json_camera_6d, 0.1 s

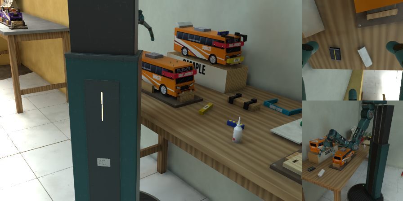R -70 -313 1647, 12 84 54, -99 7 12, 137, tips 0 -77 153, 66 38 153, -67 38 153. Base. Camera 481, 3 -93 -36
{"arm": {"position": [-0.070, -0.313, 1.647], "rotation": [-0.058, 0.545, -0.837, -0.991, 0.072, 0.116], "gripper": 0.137, "thumb": [0.000, -0.077, 0.153], "index": [0.066, 0.038, 0.153], "middle": [-0.067, 0.038, 0.153]}, "base": [0.000, 0.000, 0.000]}

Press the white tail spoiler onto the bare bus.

{"arm": {"position": [-0.109, -0.292, 1.689], "rotation": [-0.077, 0.495, -0.865, -0.995, 0.015, 0.097], "gripper": 0.138, "thumb": [0.000, -0.078, 0.153], "index": [0.066, 0.039, 0.153], "middle": [-0.067, 0.038, 0.152]}, "base": [0.000, 0.000, 0.000]}
